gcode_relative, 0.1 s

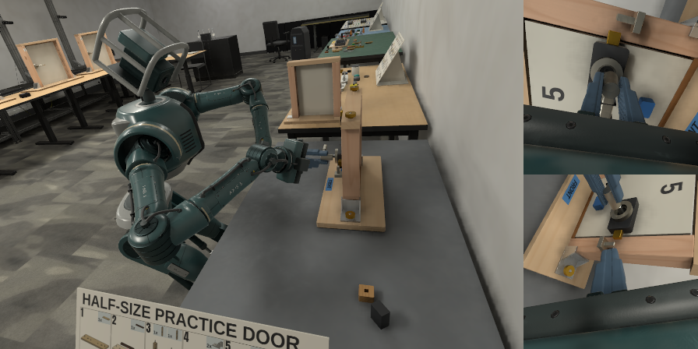R 511 -235 956, 69 55 -47, 37 29 88, 0. L 567 -113 908, 91 -42 0, 0 1 -100, 20. Base. Camera 377 -1032 1378, -2 88 -48, 99 -5 -14

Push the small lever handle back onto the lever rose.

T1 G91 G1 X0.0 Y0.0 Z0.0 A0.0 B0.0 C0.0 S0.3
T2 G91 G1 X0.1 Y-0.4 Z1.8 A0.0 B0.0 C0.0 S0.0
